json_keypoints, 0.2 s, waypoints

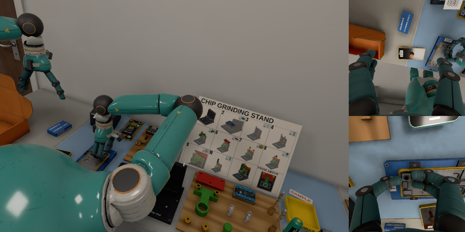R 407 -35 25, 0 0 -100, -99 16 0, 17, tips 0 -18 129, 12 16 130, -12 16 131. L 436 213 242, 0 0 -100, 0 -100 0, 126, tips 0 75 145, 12 -74 147, -12 -74 147. Base. Camera -237 -314 687, 84 4 -54, 14 -98 16
{"right": {"points": [407.4, -35.0, 145.1, 425.4, -37.8, 25.1, 389.3, -31.7, 25.1], "thumb": [0.0, -17.6, 129.5], "index": [11.5, 16.0, 130.4], "middle": [-11.5, 16.1, 130.7]}, "left": {"points": [436.3, 212.9, 362.1, 436.4, 139.8, 242.2, 436.3, 285.9, 242.1], "thumb": [0.0, 75.1, 145.4], "index": [11.5, -74.0, 146.6], "middle": [-11.5, -74.0, 146.5]}, "base": [0.0, 0.0, 0.000]}

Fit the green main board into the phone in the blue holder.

{"right": {"points": [416.5, -58.8, 173.8, 438.2, -66.6, 53.8, 393.3, -54.4, 53.9], "thumb": [0.0, -23.6, 129.5], "index": [11.5, 22.0, 130.4], "middle": [-11.5, 22.1, 130.6]}, "left": {"points": [436.2, 213.0, 362.2, 436.3, 139.8, 242.3, 436.1, 285.9, 242.2]}}
